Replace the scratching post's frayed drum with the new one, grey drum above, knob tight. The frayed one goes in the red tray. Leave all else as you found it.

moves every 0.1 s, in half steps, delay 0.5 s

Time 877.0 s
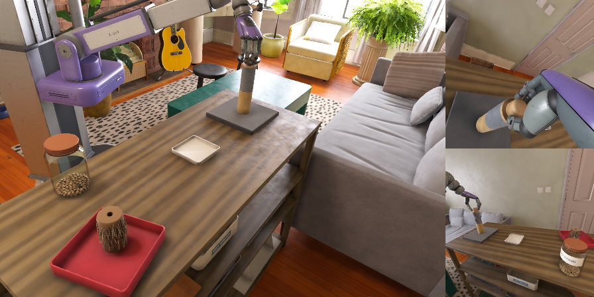C534 R532586522499600500557500418032t515523622i521571623m503569624r487563619l472566608e491547549

R501504501500404500500
R501504501500406500500t500502500i500495500m500498500r500498500l500498500
R500504500503416500500t500505500i500492500m500494500r500495500l500495500
R500504500503434500500t500505500i500492500l500496500
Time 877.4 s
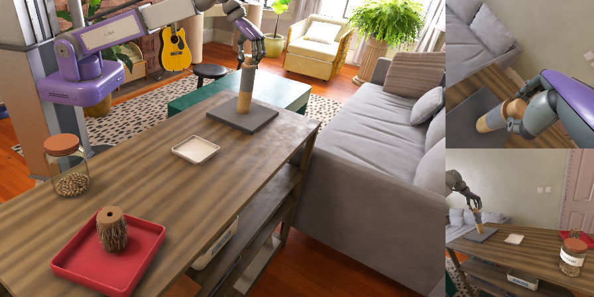C534 R532586522500600499597500476039t515520622i521574623m504575623r487575619l473574608e484547534

R501504501501460501500t500505500i500492499m500494500r500495500l500495500
Rt499499500i500496500m500494500r500495500l500493500
Rm500494500r500495500l500493500
Rt499502499m500499499r500495500l500494500
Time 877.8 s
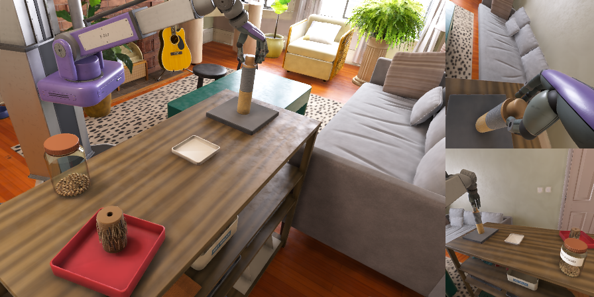C534 R531586522501600499590500544036t515522622i521572623m504574623r487574619l473575608e490547518

Rt501516496i499490498m500497498r500494500l500496500
Rt503529490i499483496m500493497r500495500
R503508500t504536484i499478493m501489496
R504512501i499477493
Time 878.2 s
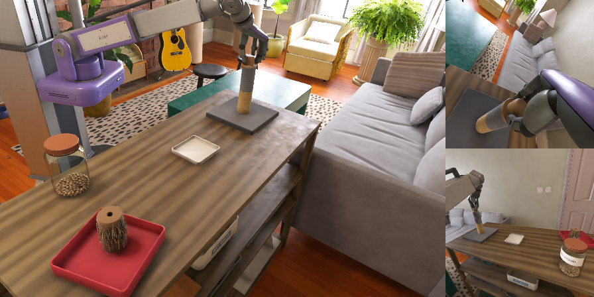C534 R531586522500600500577500564028t516523622i521567623m504567623r487567619l473567608e493546514

R504516501i499476493m501488496r500499500l500498500
R504518501500506500500t504534485r500499500
R506518503499532501500
R506518503499560501500
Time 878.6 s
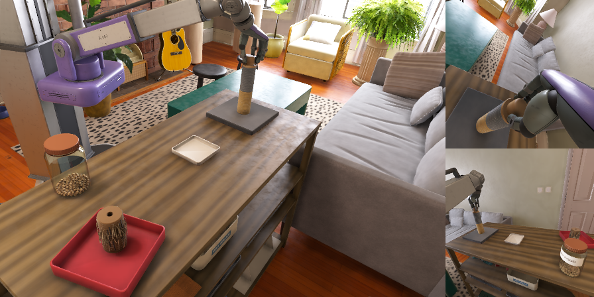C534 R531587522500600500577500564025t516526622i521566623m504567623r487561619l473562608e493547514

R506518503499584501500
R504518501500594500500
R504518501500586500500
R504518501500568500500
